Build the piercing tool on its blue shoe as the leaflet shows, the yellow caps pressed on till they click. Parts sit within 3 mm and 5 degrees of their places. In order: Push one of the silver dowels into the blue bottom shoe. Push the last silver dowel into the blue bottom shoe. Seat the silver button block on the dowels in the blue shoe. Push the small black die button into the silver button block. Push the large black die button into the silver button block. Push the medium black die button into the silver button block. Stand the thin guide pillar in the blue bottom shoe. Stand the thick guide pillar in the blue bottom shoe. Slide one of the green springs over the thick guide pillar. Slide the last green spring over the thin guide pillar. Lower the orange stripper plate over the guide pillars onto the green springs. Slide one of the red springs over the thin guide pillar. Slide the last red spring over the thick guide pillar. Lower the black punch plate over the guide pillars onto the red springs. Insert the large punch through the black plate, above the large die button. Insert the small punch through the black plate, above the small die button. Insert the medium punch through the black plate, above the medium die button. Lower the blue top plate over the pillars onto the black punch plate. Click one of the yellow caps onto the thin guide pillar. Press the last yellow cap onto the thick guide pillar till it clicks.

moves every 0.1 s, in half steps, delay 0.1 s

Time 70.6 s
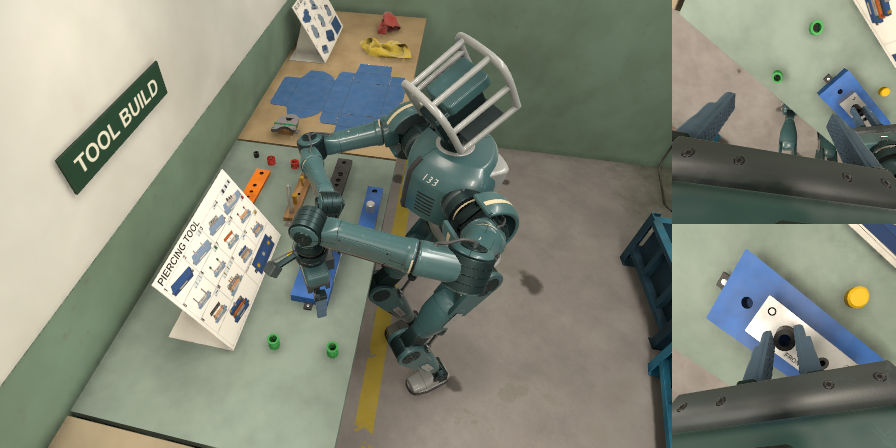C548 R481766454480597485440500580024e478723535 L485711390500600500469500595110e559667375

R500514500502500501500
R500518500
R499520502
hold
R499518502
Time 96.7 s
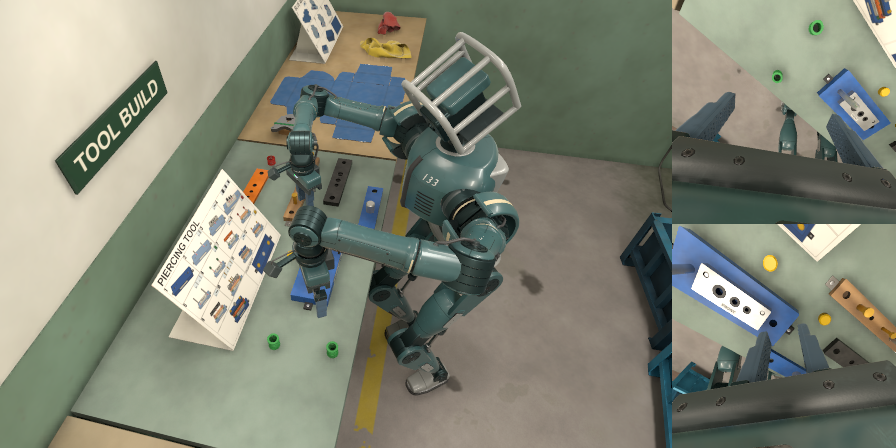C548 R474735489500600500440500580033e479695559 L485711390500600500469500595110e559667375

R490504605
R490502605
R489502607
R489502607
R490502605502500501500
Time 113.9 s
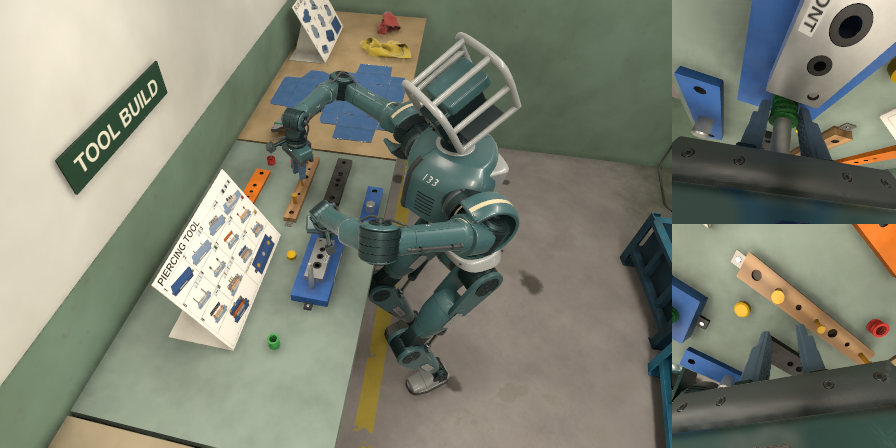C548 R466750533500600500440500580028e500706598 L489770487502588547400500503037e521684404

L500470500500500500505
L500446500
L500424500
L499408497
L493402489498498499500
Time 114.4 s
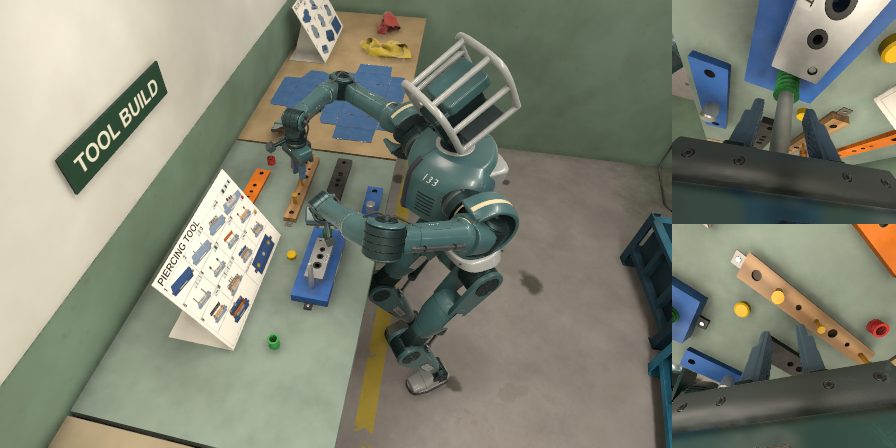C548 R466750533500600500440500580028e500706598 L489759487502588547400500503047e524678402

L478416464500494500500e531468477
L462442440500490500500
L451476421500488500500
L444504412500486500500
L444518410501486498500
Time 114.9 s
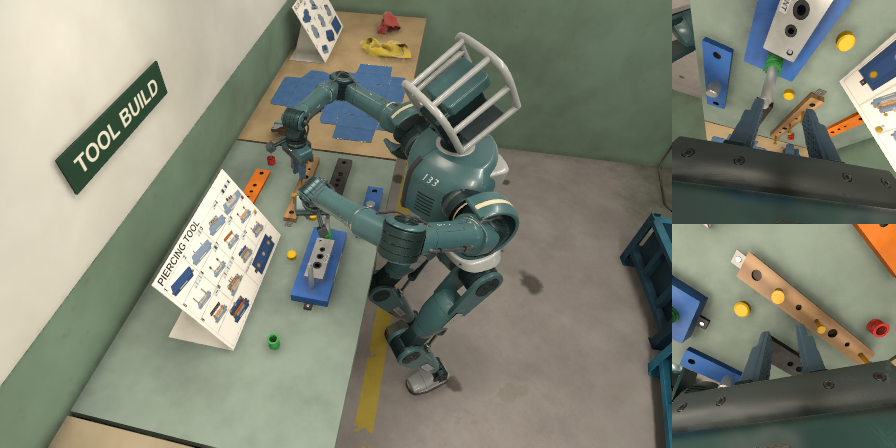C548 R466750533500600500440500580028e500706598 L482740475498588547400500496047e531673395

L443520411500486500500
L441522410500484500500e506524475
L445520411500486500500
L451520410500486500500
L452522408499484502500
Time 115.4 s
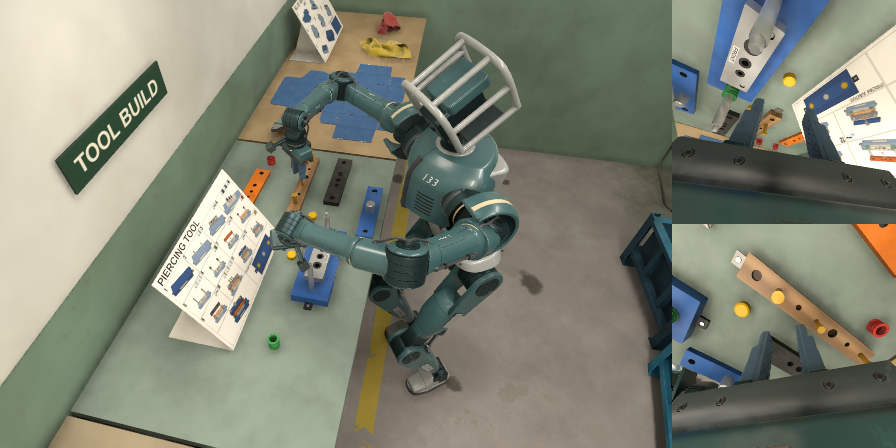C548 R466749533500600500440500580028e500706598 L466746450493588547402501483047e533681386

L460524403499484502500
L470526402500486500500
L478528401500486500500
L483530399500484500500e514522478
L492530398500484500500e517520477
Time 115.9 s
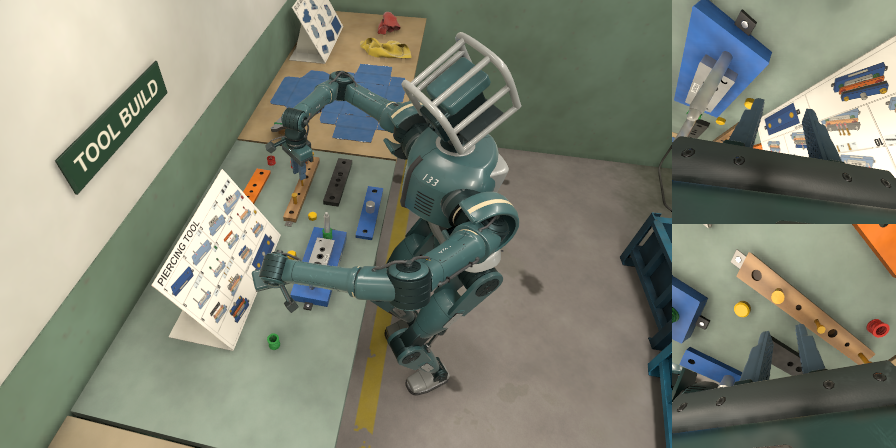C548 R466750533500600500440500580028e500706598 L456753423486588545405501469047e535689380

L495532400500486500500e516524479
L496540412499488502500
L496544431499490502500
R500500500 L499540461
L499530487498498499500
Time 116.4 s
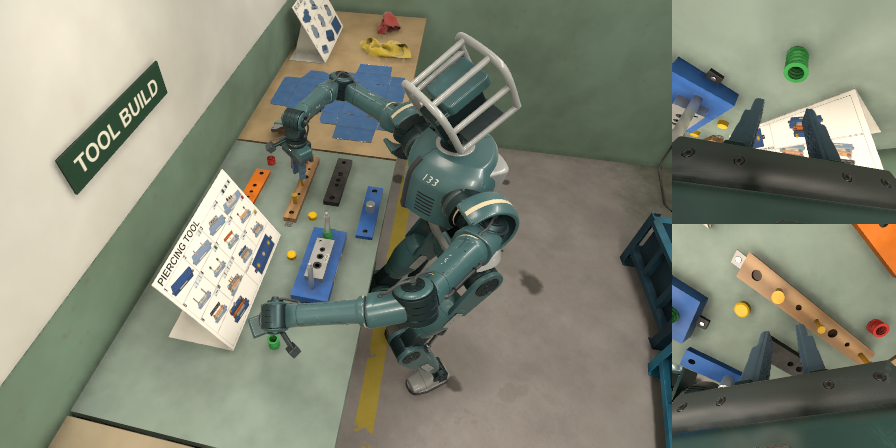C548 R466750533500600500440500580028e500706598 L454763398480588543410500457047e539697375

L498516499
hold
hold
hold
L500508500
L500518500
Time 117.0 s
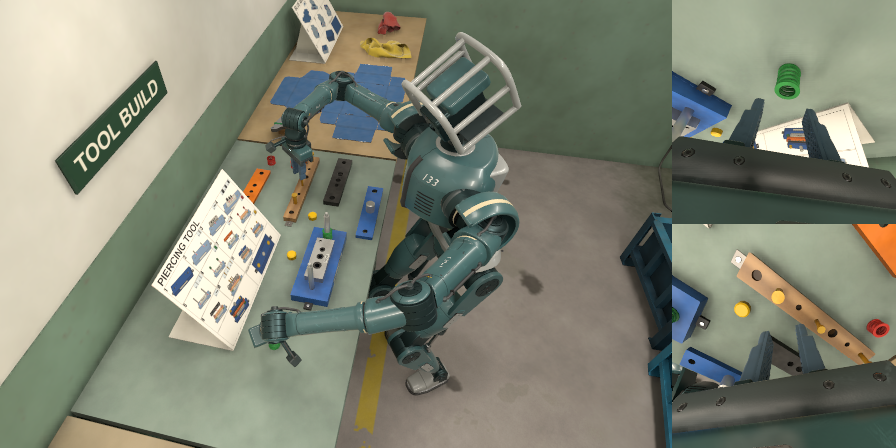C548 R466750533500600500440500580028e500706598 L454767397480588542410500457047e538699375

L500530500
L500538500
L500538500
L500530500
L500520500
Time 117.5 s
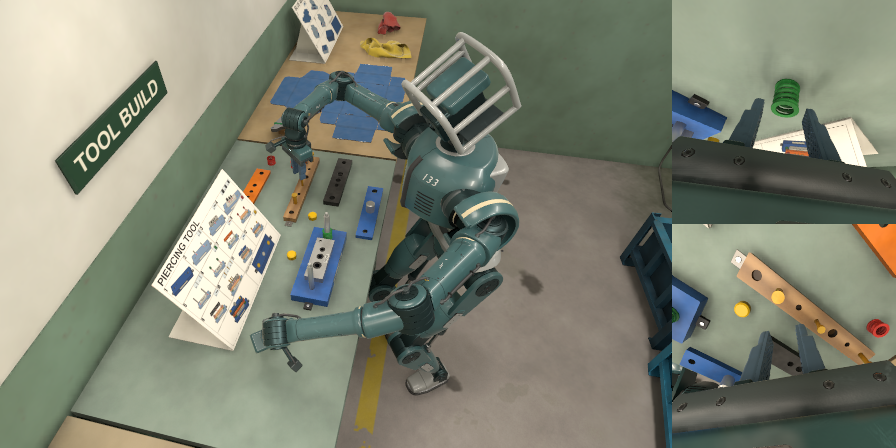C548 R466750533500600500440500580028e500706598 L454775397480588542410500457047e537703375

L500510500
L500506500
hold
hold
L500498500500500500460
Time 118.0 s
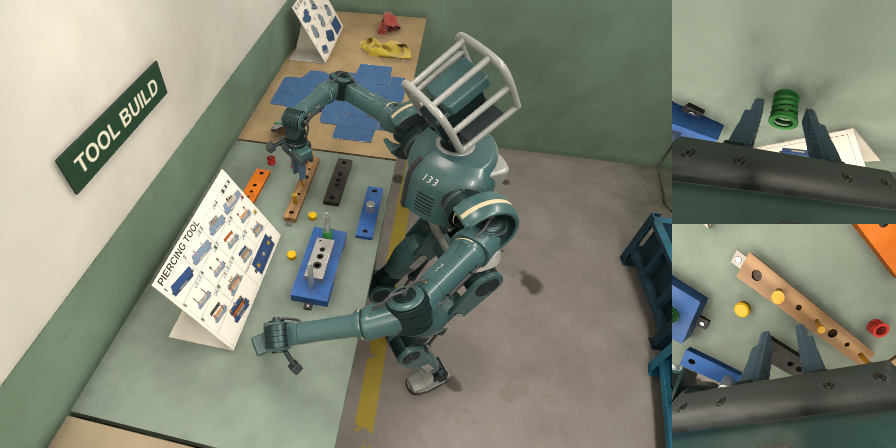C548 R466750533500600500440500580028e500706598 L454778397480588542410500457047e537705375

L500498500500500500460
L500500500500500500460
L501500498500500500465
hold
hold
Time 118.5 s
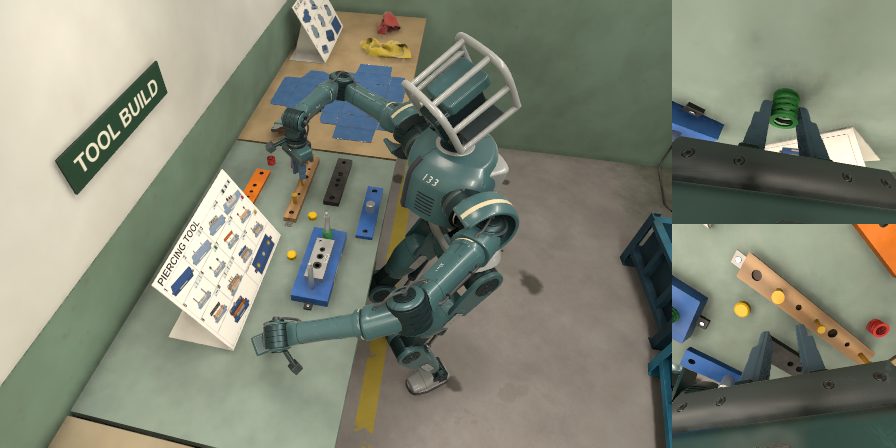C548 R466750533500600500440500580028e500706598 L454778397480588542410500457029e537705375

hold
hold
L500488500
L499474502
L504448509
L512430519500502500500e517454492
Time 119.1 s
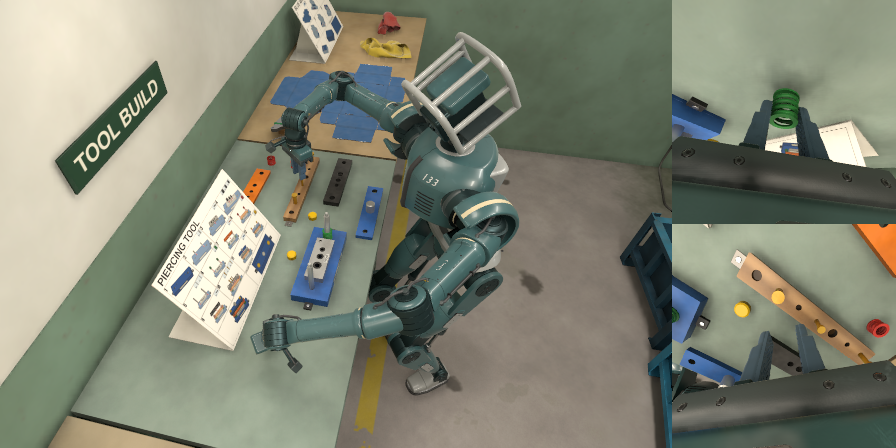C548 R466750533500600500440500580028e500706598 L454774397480588542410500457029e537704375

L525426542500508500500e523448491
L537436564500510500500e527446491
L541440573500512500500
L543438575500512500500
L543438575501512498500
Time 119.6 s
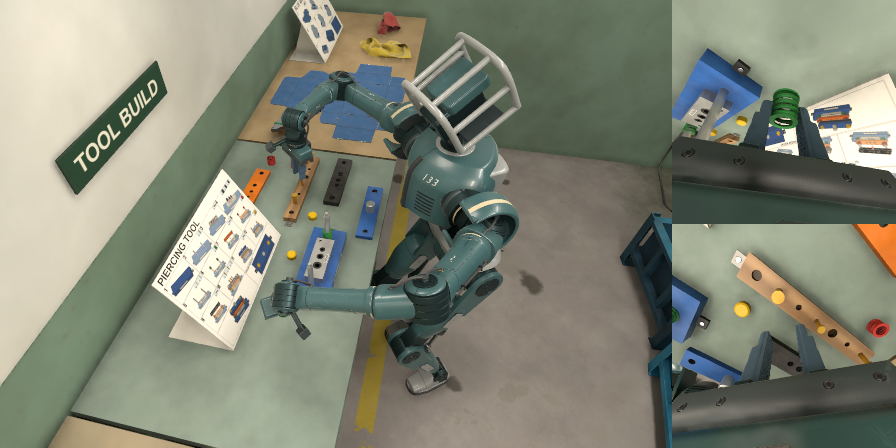C548 R466749533500600500440500580028e500706598 L463755411483588543407500464029e543690373

L544438576501512498500
L543440575500512500500
L542442572500512500500
L540454568501510498500e507466511
L535472560503508499500e504472512
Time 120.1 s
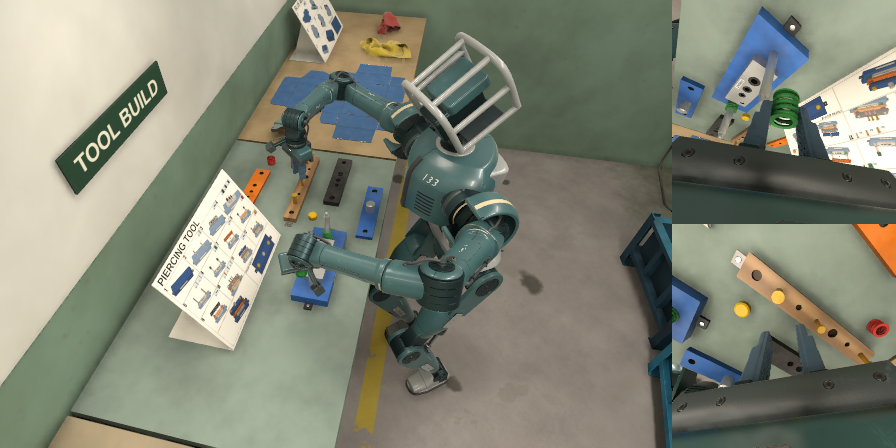C548 R466749533500600500440500580028e500706598 L474739432488589545403500474029e548679374

L521498537502506501500e498490506
L508516514
L501516503
hold
hold
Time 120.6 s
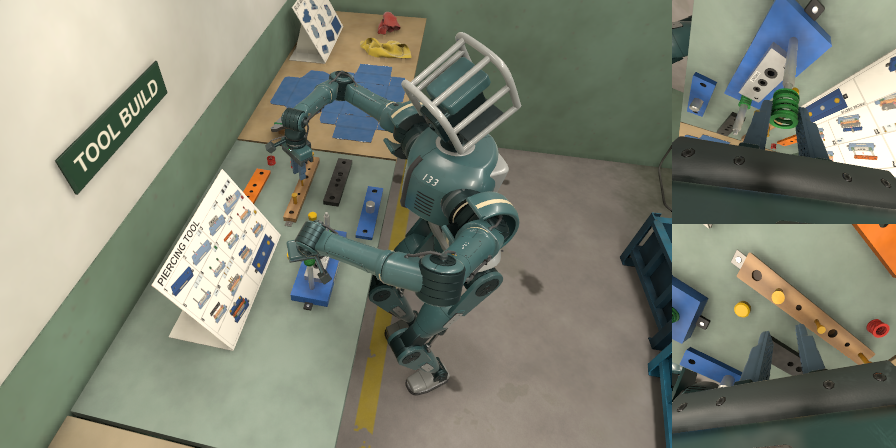C548 R466750533500600500440500580028e500706598 L478740438489588546403500477029e548677375

hold
L498504499
L500510500
L500516500
L500518500
L500520500
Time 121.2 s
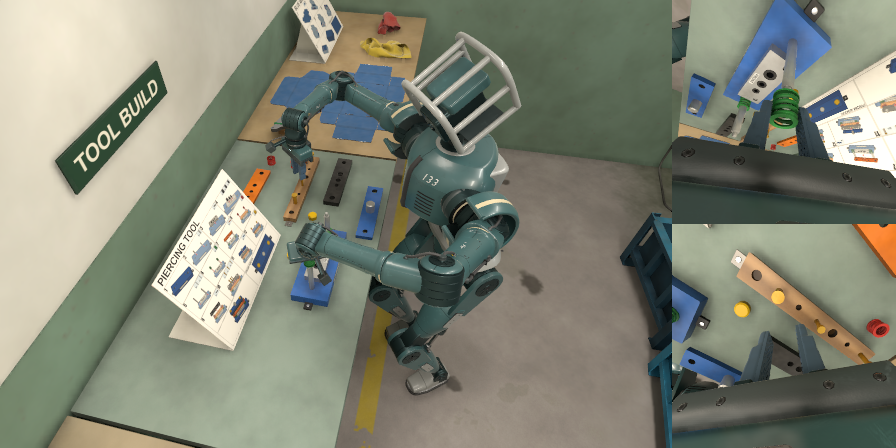C548 R466750533500600500440500580028e500706598 L478741438489588546403500477029e548677375

L500520500
L500522500
L500528500
L500540500
L500548500
